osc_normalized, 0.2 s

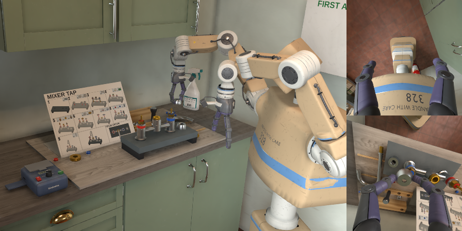R 292 -618 241, -1 0 -100, 77 64 0, 35, tips 0 -26 146, 0 26 146. L 284 -32 307, 0 0 -100, 0 -100 0, 126, tips 0 75 146, 0 -74 147. Base. Camera 783 1176 864, -24 -90 -35, -97 24 6

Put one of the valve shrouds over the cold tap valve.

[0.124, 0.016, -0.069, 0.001, -0.004, 0.025, 0.67, 0.000, 0.000, 0.000, 0.000, 0.000, 0.000, 0.005, -0.001, -0.001, 0.000, 0.000, 0.000, -1.00, 0.000, 0.000, 0.000, 0.000, 0.000, 0.000, 0.000, 0.000, 0.000]
